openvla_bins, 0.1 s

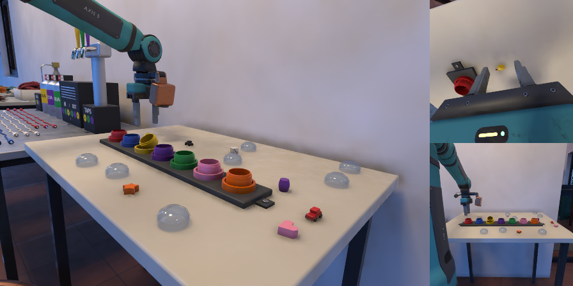R -225 -73 862, -3 97 23, 70 -14 70, 55. Camera 191, 4 -97 -23

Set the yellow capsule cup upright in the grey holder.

128 126 128 129 128 129 127
